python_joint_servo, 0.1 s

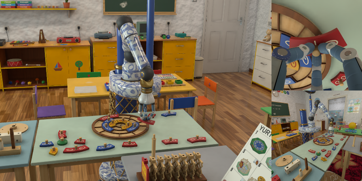R joints 26 44 31 110 -36 37 33, 474 -14 826, 0 1 -100, 100 -10 0, 8, tips 0 -13 146, 10 6 146, -10 6 146. Torso joints 532. Base. Camera 1965 -417 1480, -93 21 -31, 22 98 1
arm.servo_j([0.462, 0.776, 0.538, 1.927, -0.637, 0.640, 0.582])
arm.gripper.move(0.008)
arm.move_thumb(0.000, -0.013, 0.146)
arm.move_index(0.010, 0.006, 0.146)
arm.move_middle(-0.010, 0.006, 0.146)
torso.move(0.532)
base.move(0.000, 0.000, 0.000)

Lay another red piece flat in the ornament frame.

arm.servo_j([0.617, 0.822, 0.576, 1.858, -0.678, 0.696, 0.365])
arm.gripper.move(0.000)
arm.move_thumb(0.000, -0.001, 0.140)
arm.move_index(-0.006, -0.003, 0.136)
arm.move_middle(0.005, -0.003, 0.136)
